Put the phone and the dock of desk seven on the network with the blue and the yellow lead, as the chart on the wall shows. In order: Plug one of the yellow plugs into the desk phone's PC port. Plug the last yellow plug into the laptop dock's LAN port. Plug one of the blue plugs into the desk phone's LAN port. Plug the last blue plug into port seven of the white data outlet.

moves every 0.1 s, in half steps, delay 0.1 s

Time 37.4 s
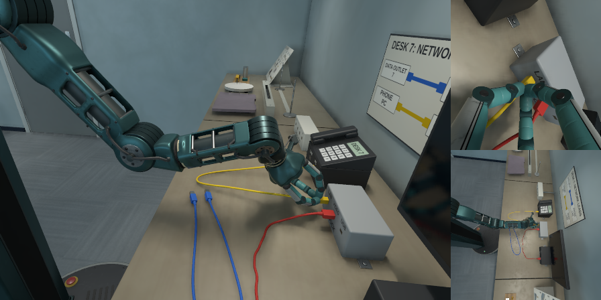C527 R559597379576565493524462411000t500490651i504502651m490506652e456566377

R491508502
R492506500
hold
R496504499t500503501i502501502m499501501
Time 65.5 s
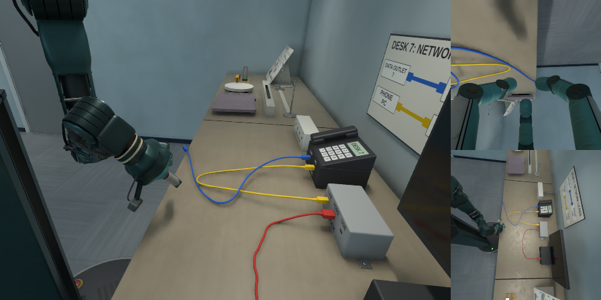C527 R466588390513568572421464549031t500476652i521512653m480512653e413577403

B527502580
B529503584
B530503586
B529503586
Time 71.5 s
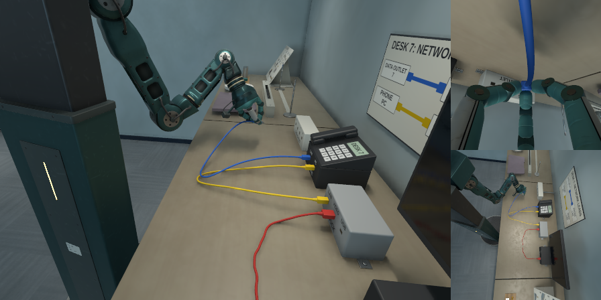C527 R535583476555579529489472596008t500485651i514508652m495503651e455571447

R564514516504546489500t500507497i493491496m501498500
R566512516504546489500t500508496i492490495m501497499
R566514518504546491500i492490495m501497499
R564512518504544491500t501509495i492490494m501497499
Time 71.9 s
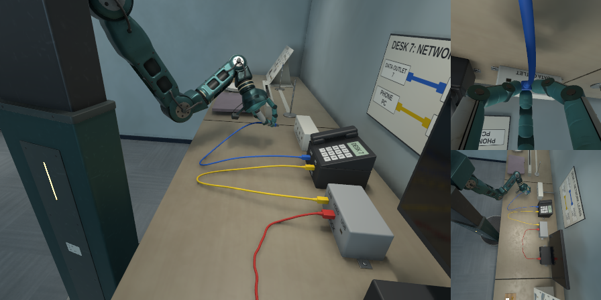C527 R549586479567573511518469593008t500485651i514508652m495503651e463565454

R554512514504538491500i492490494m501497499
R541508509504530493500t501508496i492490494m501497499
R522504505503518497500t501507496i492490494m501497499
Rt500505498i494491496m500498500
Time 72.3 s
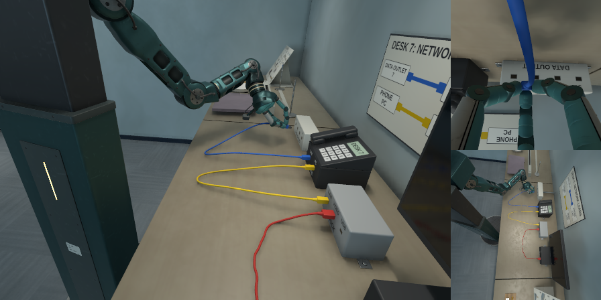C527 R560589481572569493541465584007t500486651i514508652m496503651e473556462

Ri495493497m499499500
Ri496493497m499499500
Ri495493497m499499500
Ri495493497m500499500
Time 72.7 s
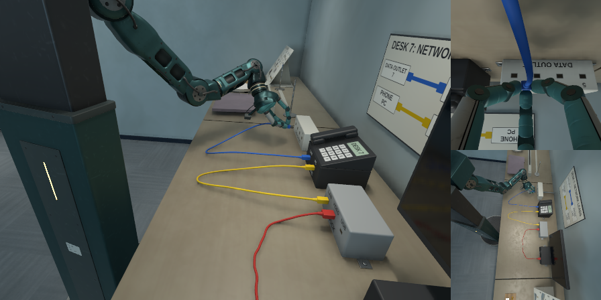C527 R561588481573568492543464583008t500485651i514508652m495503651e474555463

Ri495493497m500499500
Ri495493497m500499500
Ri495493496m500499500
R502506502i495493496m500499500
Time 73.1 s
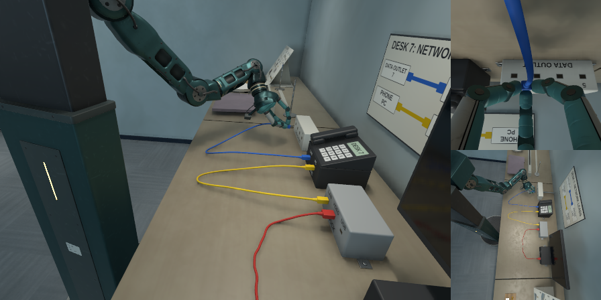C527 R561588481573568492543465583008t500485651i515508652m495503651e474555463

R506518511501500494500i495493497m500499500
R510532519501500488500i495493497m500499500
R513540523501502486500i495493497m500499500
R518536522501502486500t500506497i495492497m500498500
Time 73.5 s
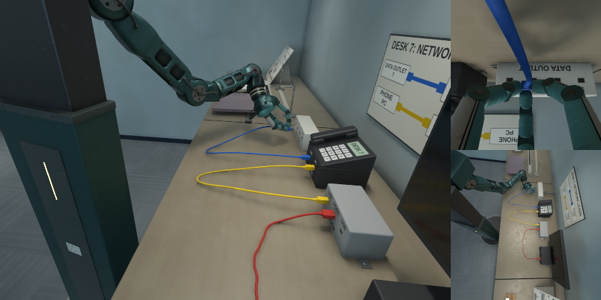C527 R563593484576564492541462583008t500485651i515508652m495503651e474555464

R523524515t500507497i494491496m500498500
R523512505501500496500t500508496i493491495m501497499
R518504500500500498500i493491495m501497499
R513500499t500505497i495493497m499499500
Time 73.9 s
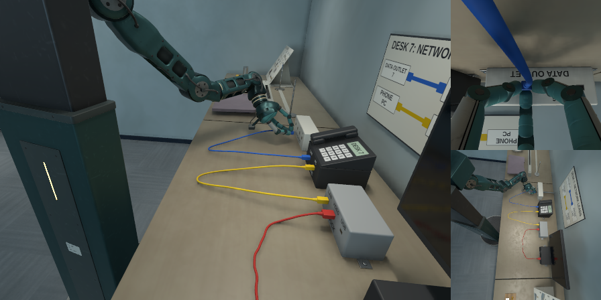C527 R567597486579560491540459582008t500486651i514508652m496503651e476552466

R513498499i495493497m499499500
R513498499i495493497m499499500
R513500499i495493497m500499500
R511500498i495493497m500499500
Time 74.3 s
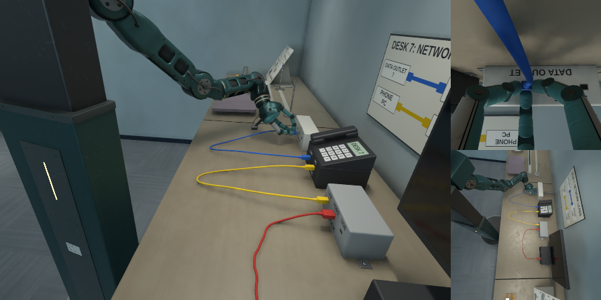C527 R570597486580560491540459582008t500485651i515508652m495503651e478550467

Rt500506497i495492496m500498499
Rt500507497i494491496m500498500
Rt500508496i493491495m501497499
Ri492490495m502497499
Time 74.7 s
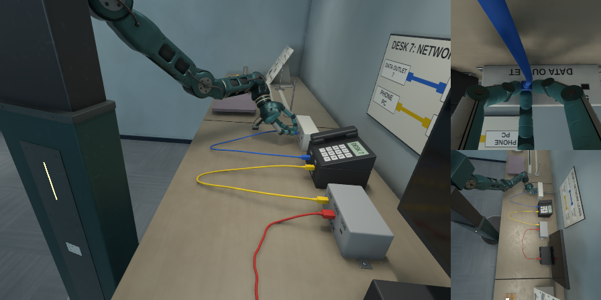C527 R571597486580560491540459582008t500485651i514508652m495503651e479549467

Ri492490495m502497499
Rt501515492i484485489m511491492
R506502499t501525484i472478476m524484479
R508502500t501531478i465475466m531480469
R508504500t501531478i465475466m530480470
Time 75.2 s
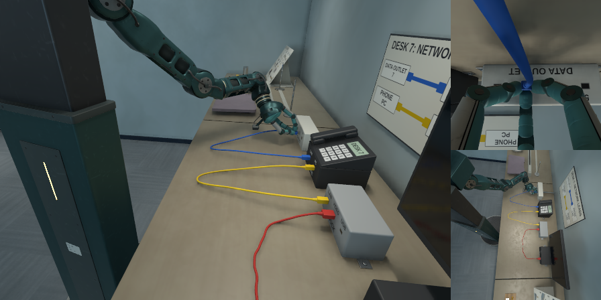C527 R571597486580560491539459582006t500487650i514508651m496502650e479549467

R508506500t500518490i478484485m518488486
R509508498t500501499i498498499m501499499
R507508497t500499500i501500500m498501500
R500506498t500499500i501501500m497501501
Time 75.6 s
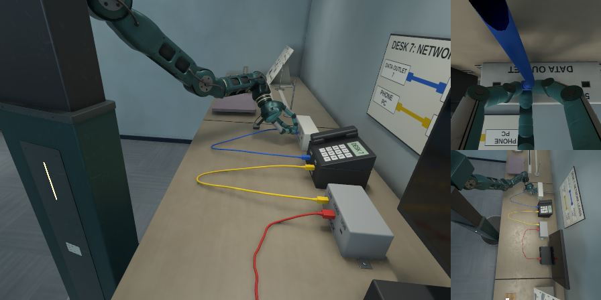C527 R572597486580559491539459582006t500486650i514508651m497502650e480548467

R496504499t500499500i501501500m497502501
R494500501t500498500i502501500m497502501
R491500502500500502500t500492501i506503500m490506501
R491500502499498504500t500491501i506504500m486508501
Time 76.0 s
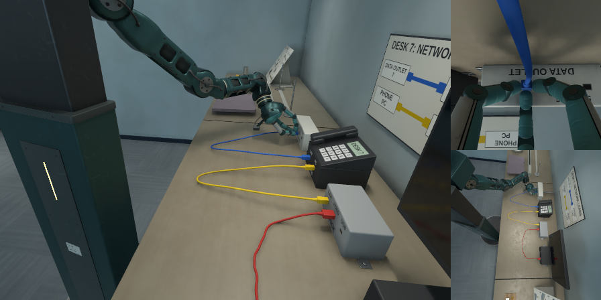C527 R571597486580560491540459582012t500483651i517510652m494503651e479549467

R489500502500498508500t500494501i504502500m488507501
R487500501501498513500t500499501i500500501m493504501
R487500501501498513500t500503501i497498501m502499501
R490502500502498511500t500504501m503498501
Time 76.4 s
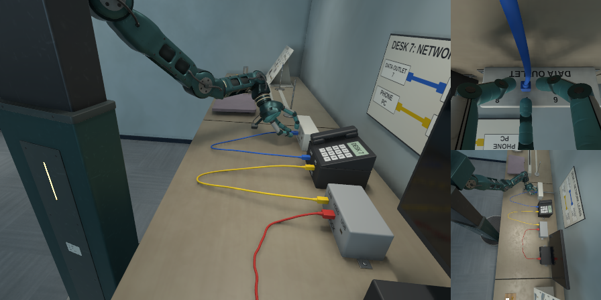C527 R569598486576564492541461583031t500475652i522512652m481511652e479549467

R492502500500500508500t500505500i496497500m504498500
R496504499t500506500i495497500m504497500
Rt500506500i495497500m504497500
R502502500t500505500i495497500m504498500
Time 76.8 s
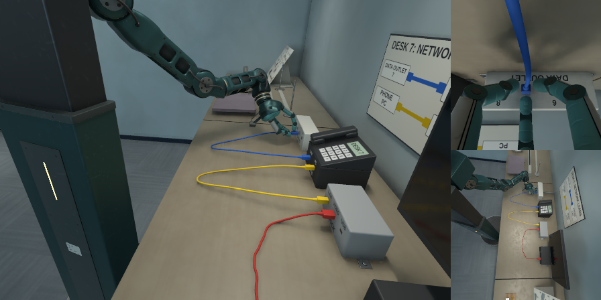C527 R567598486573568493542463583020t500481653i517510653m485509652e479549467

R502500500t500505500i495497500m505497500
R504500501t500505500i495497500m505497500
R504500499i495497500m501500500
Rt500500499i495497499
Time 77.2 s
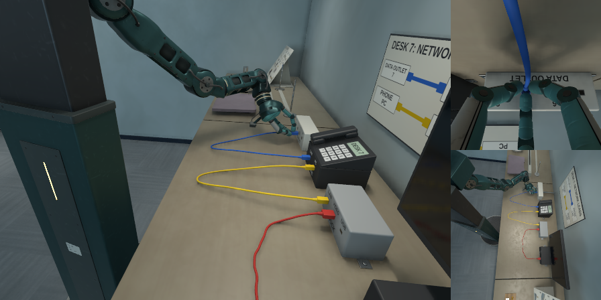C527 R568598486573568493542463583008t500487653i511506653m490506653e480548467

R506500499t500508496i492495495m509495495
R511500498t500509496i491495494m511494495
R513498499t500508497i492496495m509495496
R519498498
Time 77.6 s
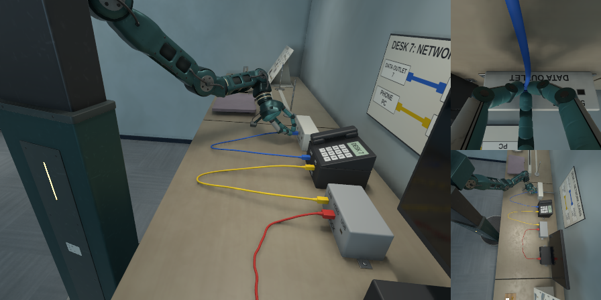C527 R568598486572569493542464583005t500489653i510506653m491505652e480548467

R525498497
R531498496
R536500495
R538502496
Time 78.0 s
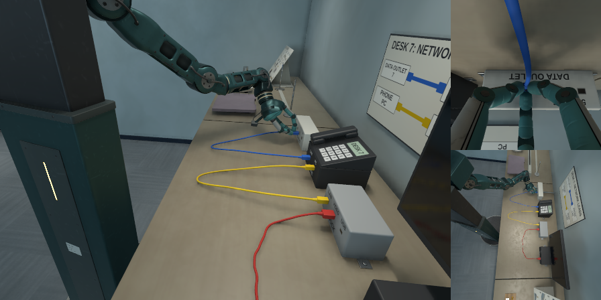C527 R569597486572569493543464583004t500489653i510506653m492504652e482545468

R538502494
R540502494
R536504493
R522504494
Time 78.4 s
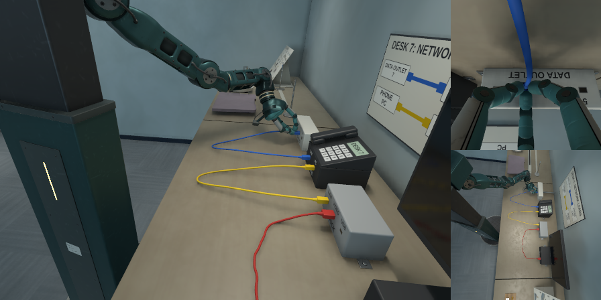C527 R570597486571570493543465583005t500488653i511506653m493504651e485542469

R511504496
R501506496
R497506497
R494506499
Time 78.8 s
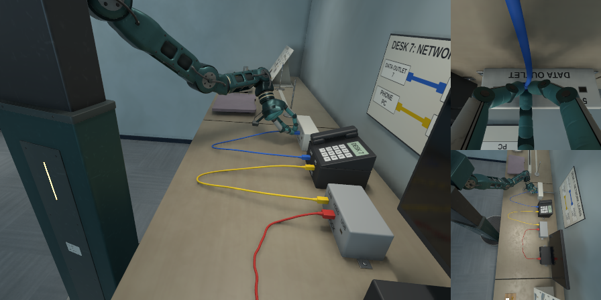C527 R570597486572569493543463583004t500489652i510506652m493504652e482546467

hold
R496504499
R496504499
hold
hold
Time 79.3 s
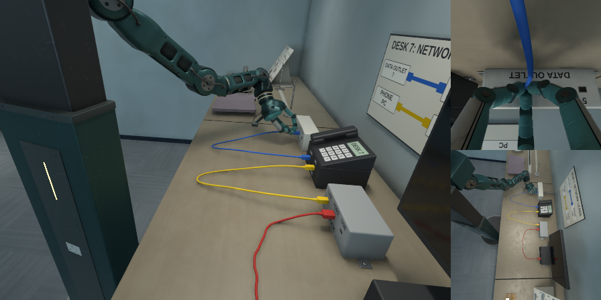C527 R569597486573568493542463583003t500490652i510506652m493504652e481547467

Rt500504497i493496496m504498497
Rt500497499i500500498m498501499
R498504500t500490500i508504500m489506501
R498504498t500487501i511506501m486508502
Rt500489501i511506501
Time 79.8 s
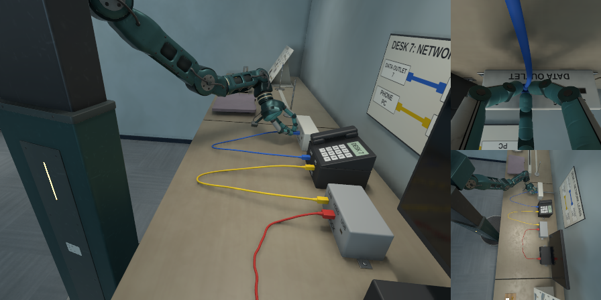C527 R569598486573568493542463583014t500484652i513508652m488507651e481547467

Rt500495500i506503500
Ri502501500
hold
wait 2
R496490501
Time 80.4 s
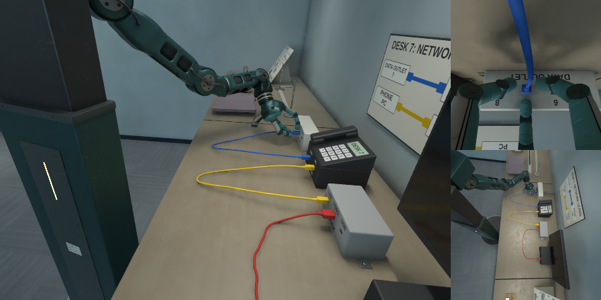C527 R569598486573568493542463583031t500476652i521512652m480512653e481547467

R481472502
R466454505499500496500
R452440504498500489500
R441432506498500481500t500495500i504503500m495503499
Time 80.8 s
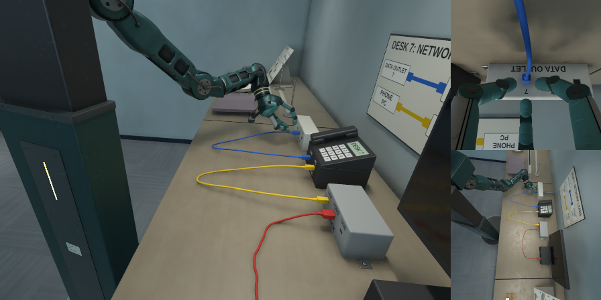C527 R565591487574567493542463583031t500476652i521512652m480512653e478550466

R436428505498500471500t500489500i509505500m490506499
R433426506496500462500t500487500i512507500m488507500
R435426507496500460500
R441434506496500462500
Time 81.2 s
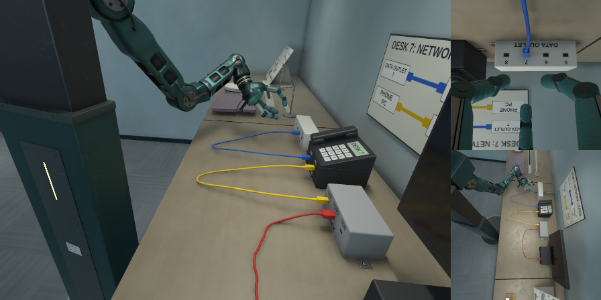C527 R552576488586550492533456584054t500464652i530517653m470518652e465560464

R454448505496502471500
R469464504498502479500
R485482501
hold
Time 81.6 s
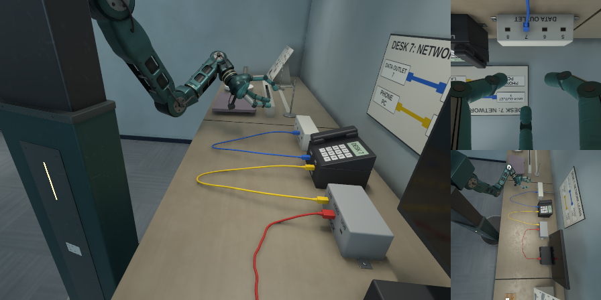C527 R543565489594533491525452584060t500462652i533519653m467519652e456565463

hold
hold
hold
hold
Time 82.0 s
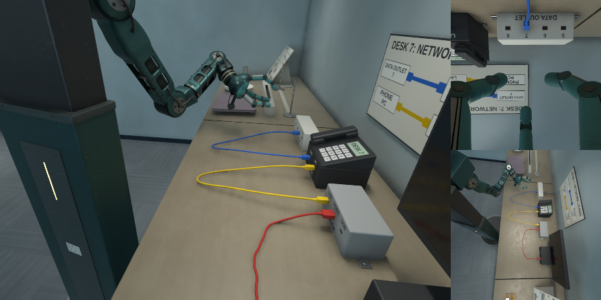C527 R543565488594533491525452584060t500462652i533519653m467519652e455566463

hold
hold
hold
hold
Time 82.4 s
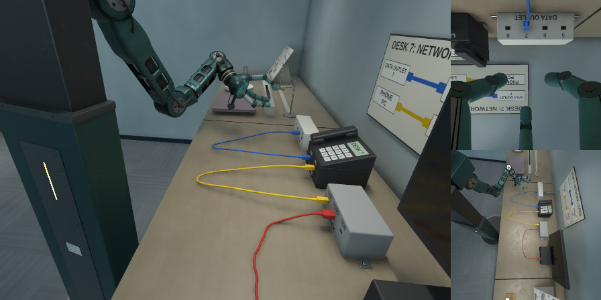C527 R543565489594533491525452584060t500462652i533519653m467519652e455566463

done
